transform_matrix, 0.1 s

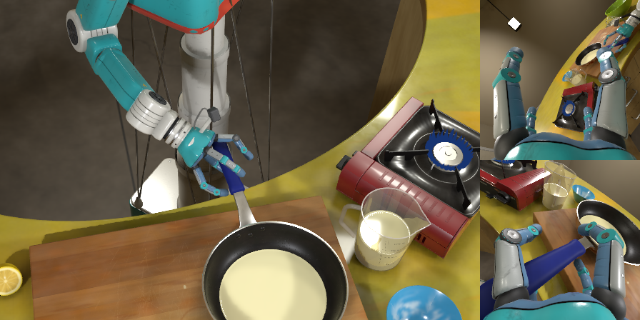R 307 -363 131, 91 10 -40, -8 -91 -40, 73, tips 0 -43 123, 43 0 123, 0 43 123, -43 0 123. L 376 122 398, 33 -94 -7, -94 -33 1, 126, tips 0 73 123, 73 0 123, 0 -73 123, -73 0 123. Camera 715 -1128 1268, -29 55 -78, 86 51 4
right matrix: 0.404 -0.080 0.911 0.307 -0.398 -0.912 0.096 -0.363 0.824 -0.402 -0.400 0.131; gripper: 0.073; thumb: 0.000 -0.043 0.123; index: 0.043 0.000 0.123; middle: 0.000 0.043 0.123; ring: -0.043 0.000 0.123
left matrix: 0.030 -0.943 0.331 0.376 -0.063 -0.332 -0.941 0.122 0.998 0.008 -0.070 0.398; gripper: 0.126; thumb: 0.000 0.073 0.123; index: 0.073 0.000 0.123; middle: 0.000 -0.073 0.123; ring: -0.073 0.000 0.123

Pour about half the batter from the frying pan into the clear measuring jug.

right matrix: 0.404 -0.081 0.911 0.314 -0.398 -0.912 0.095 -0.360 0.824 -0.401 -0.401 0.127; gripper: 0.069; thumb: 0.000 -0.042 0.123; index: 0.041 0.000 0.123; middle: 0.000 0.041 0.123; ring: -0.042 0.000 0.123
left matrix: 0.030 -0.943 0.330 0.376 -0.063 -0.332 -0.941 0.122 0.998 0.007 -0.070 0.398
